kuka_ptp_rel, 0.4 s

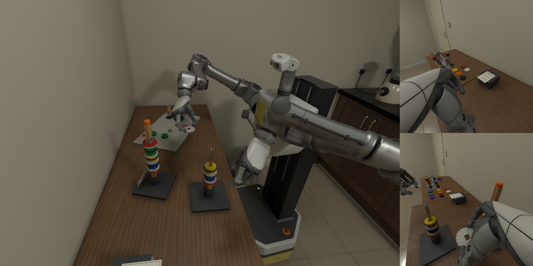R joints 107 54 -79 117 100 -41 63, 548 76 262, -31 39 -87, 80 60 -1, 29, tips 15 20 122, 17 81 124, 7 48 68, -11 46 60. L joints 107 110 -78 130 -103 87 -64, 477 400 262, 45 -21 -87, -43 -90 0, 33, tips 14 -17 124, 16 -84 125, 7 -47 80, -11 -44 71. Torso joints 562. Base. Camera 691 834 710, -21 -83 -52, -97 23 2

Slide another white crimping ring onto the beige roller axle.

R: PTP_REL {A1 4.31, A2 -11.33, A3 1.43, A4 -7.81, A5 0.37, A6 -1.10, A7 2.16}
R: GRIP(13.3)
L: PTP_REL {A1 0.04, A2 -0.05, A3 0.04, A4 0.02, A5 0.02, A6 0.09, A7 0.05}
L: GRIP(32.9)
